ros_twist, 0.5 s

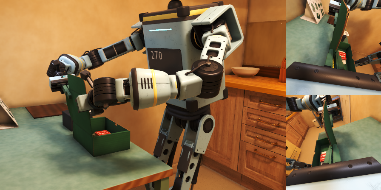R 528 -36 993, -4 90 -43, 100 0 -9, 2. L 525 138 978, -6 -90 -43, -99 2 10, 6. Base. Camera 849 1014 1205, -53 -83 -19, -84 54 2

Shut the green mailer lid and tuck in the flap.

right_twist: {linear: {x: 0.005, y: -0.034, z: 0.021}, angular: {x: 0.00, y: 0.02, z: 0.01}}
right_gripper: {position: 0.022}
left_twist: {linear: {x: 0.000, y: 0.000, z: 0.000}, angular: {x: 0.00, y: 0.00, z: 0.00}}
left_gripper: {position: 0.000}
cmd_vel: {linear: {x: 0.000, y: 0.000}, angular: {z: 0.000}}
